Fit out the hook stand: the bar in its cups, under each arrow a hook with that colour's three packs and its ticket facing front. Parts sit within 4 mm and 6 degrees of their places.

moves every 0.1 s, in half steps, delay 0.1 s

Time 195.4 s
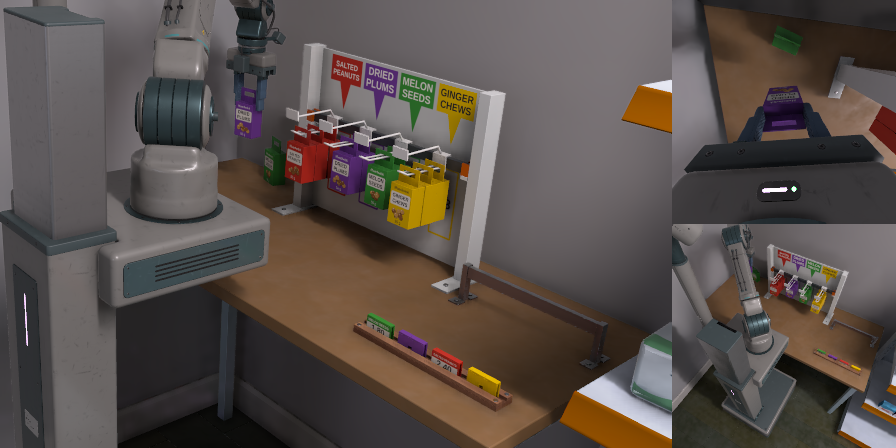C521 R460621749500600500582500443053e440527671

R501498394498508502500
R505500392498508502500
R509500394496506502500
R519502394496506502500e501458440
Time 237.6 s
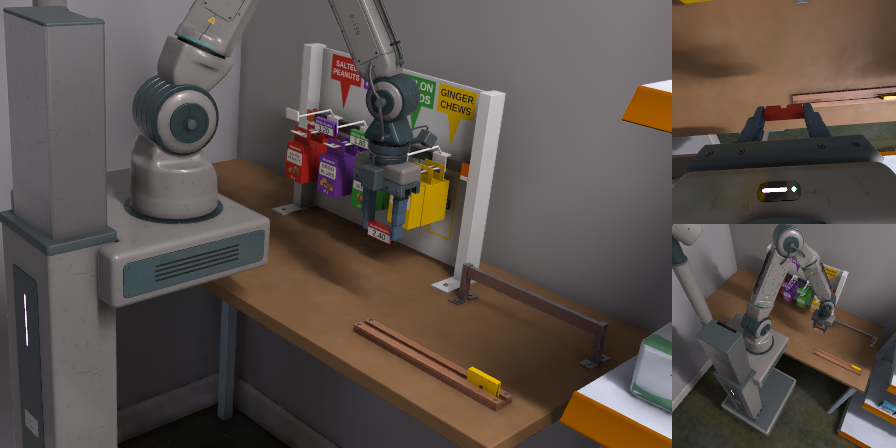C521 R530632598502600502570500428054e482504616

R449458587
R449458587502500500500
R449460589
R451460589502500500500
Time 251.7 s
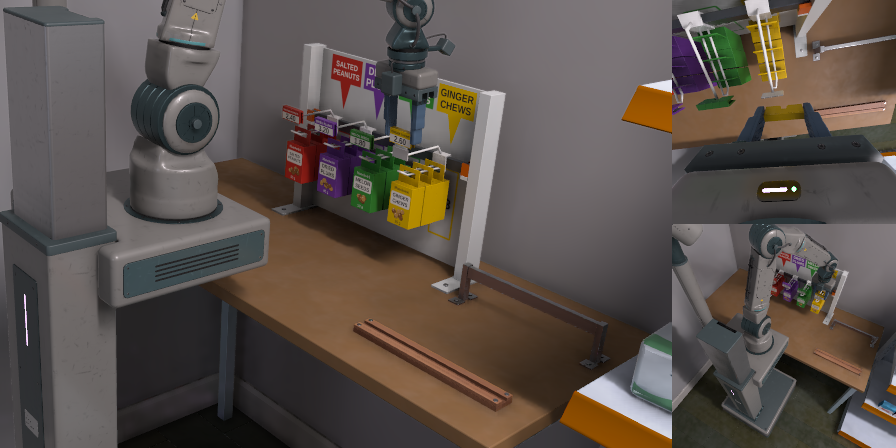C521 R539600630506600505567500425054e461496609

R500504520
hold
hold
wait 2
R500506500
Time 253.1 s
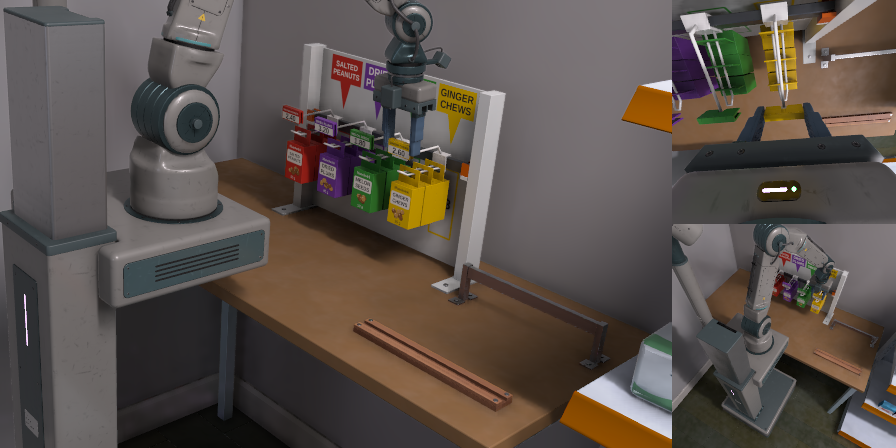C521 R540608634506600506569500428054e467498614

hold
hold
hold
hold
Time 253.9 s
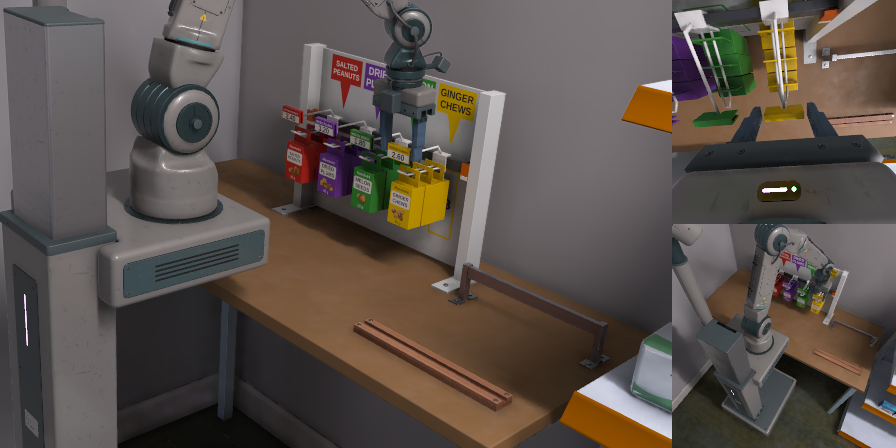C521 R540609634506600506569500428065e467498614

hold
hold
hold
hold
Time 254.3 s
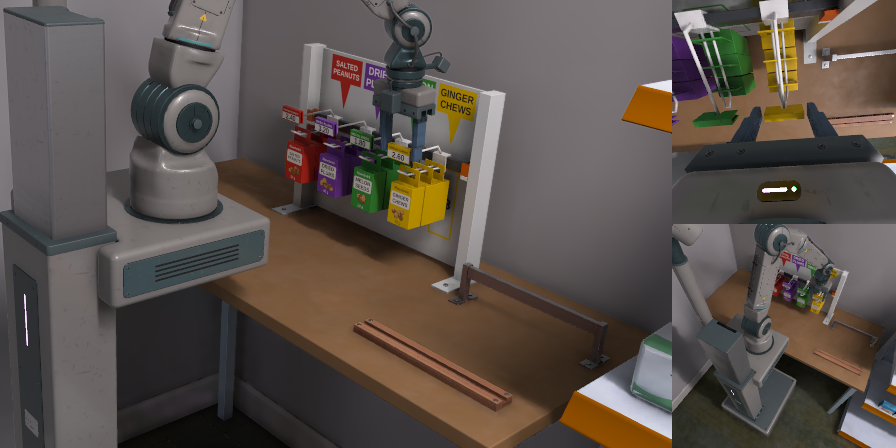C521 R540609634506600506569500428065e467498614

R494494492
R482488482
R462484464
R445484449500500500540
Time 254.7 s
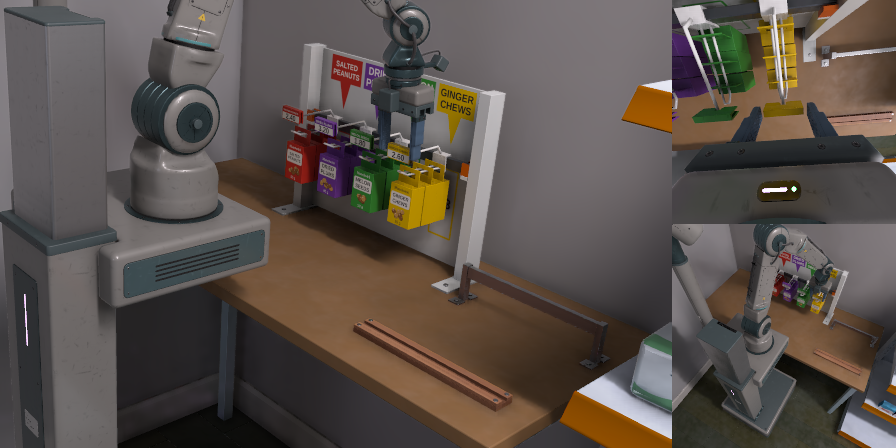C521 R538607632506600506569500427065e465497613

R439482443500500500540
R441480445500500500540
R457482459
R474488474
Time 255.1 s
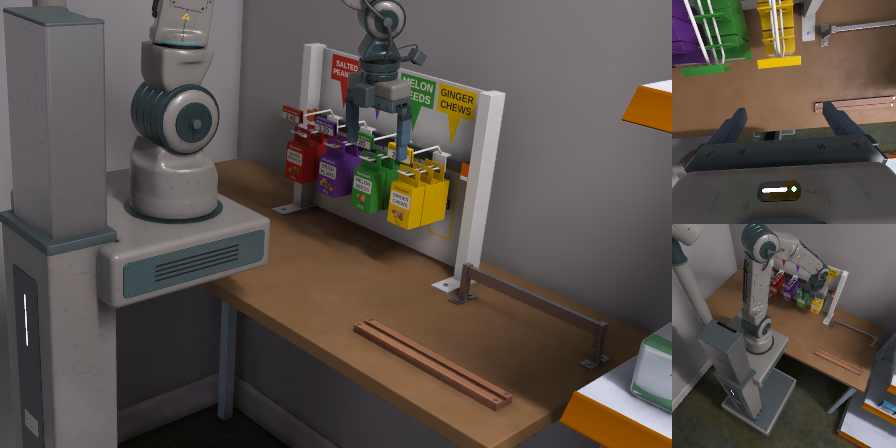C521 R526604621507600506569500427110e452494601

R488496488
hold
R500500500
hold
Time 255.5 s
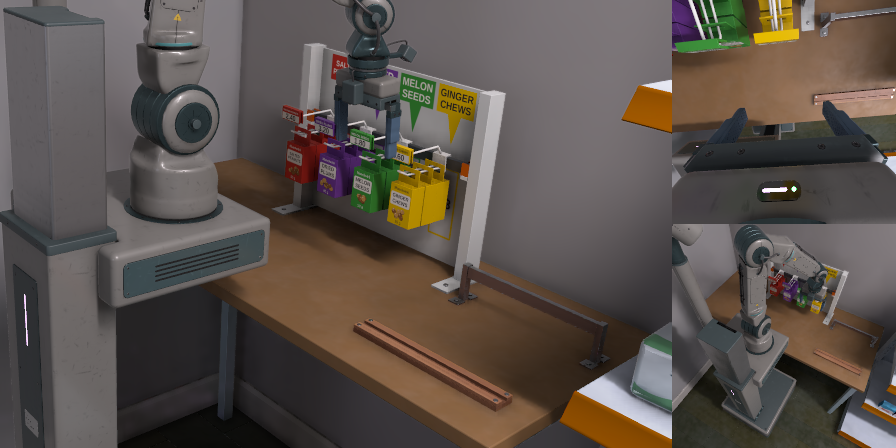C521 R522602617506600506569500427110e448494598

hold
hold
hold
hold
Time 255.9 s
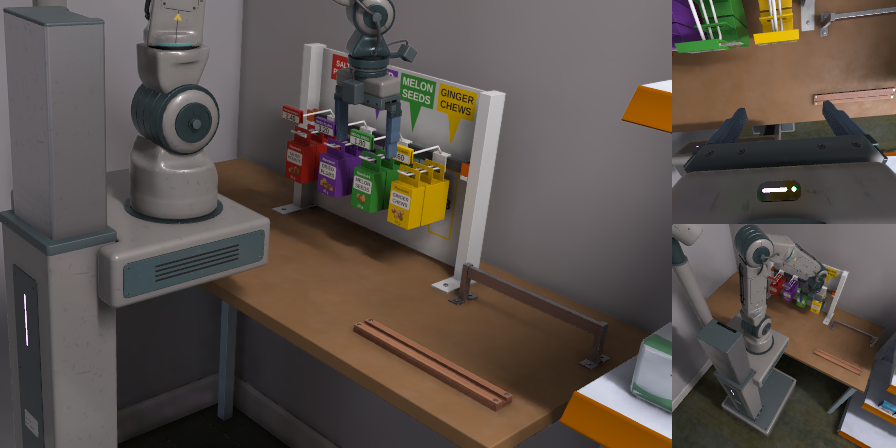C521 R522602617506600506569500427110e448494598

hold
hold
hold
hold
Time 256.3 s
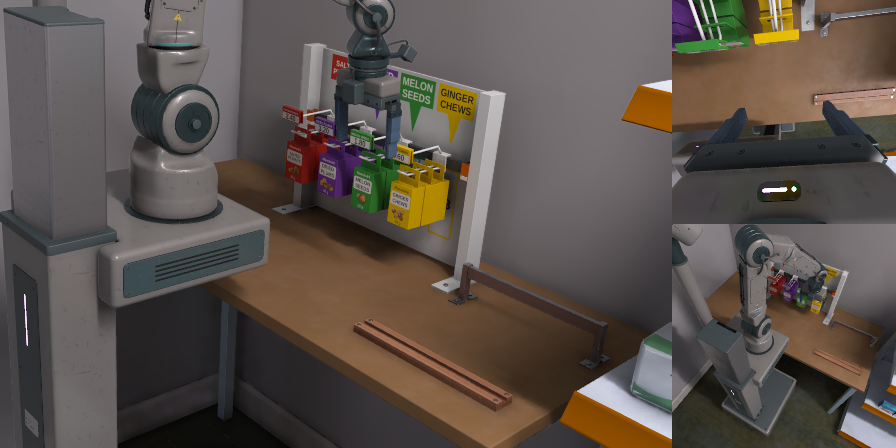C521 R522602617506600506569500427110e448494598

done
